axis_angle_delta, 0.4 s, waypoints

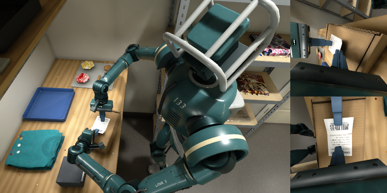R 408 -181 88, 7 27 -96, 98 -22 1, 0. L 443 -104 93, -33 -77 -55, 23 50 -84, 0. Base. Camera 318 388 961, -15 -62 -77, -98 17 5

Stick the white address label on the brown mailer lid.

right position: 0.0 0.0 -0.8; rotation: -0.44 0.89 -0.07 0.2; gripper: 0.0
left position: 0.0 0.1 0.2; rotation: 0.06 0.99 0.13 0.6; gripper: 1.3
base: 0.0 -0.1 0.0
